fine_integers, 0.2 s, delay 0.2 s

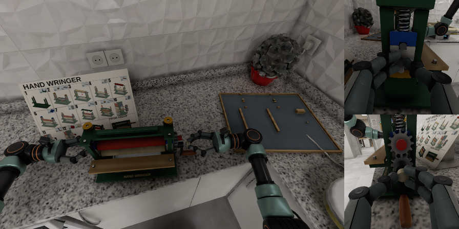R 458 -75 106, -6 100 -3, 100 6 -1, 7, tips 0 -13 145, 12 11 146, -12 11 146. L 425 312 126, 9 -100 0, -100 -9 0, 3, tips 0 10 145, 12 -10 147, -12 -9 146. Base. Head 0 49. Camera 131 1 657, 66 0 -75, 0 -100 0
45788,-7476,10627,-11910,-12576,-11455,747,0,-1327,14508,1151,1113,14623,-1152,1149,14649,42526,31230,12650,12788,-11666,12759,265,0,1004,14535,1152,-998,14681,-1151,-944,14626,0,0,0,5,8505

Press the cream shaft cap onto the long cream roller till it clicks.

45709,-7045,10585,-11902,-12571,-11458,0,0,313,13778,1152,-203,14016,-1151,-354,14025,42536,31229,12670,12792,-11668,12760,278,0,1014,14536,1151,-968,14609,-1152,-998,14623,6,-22,2,-16,8496
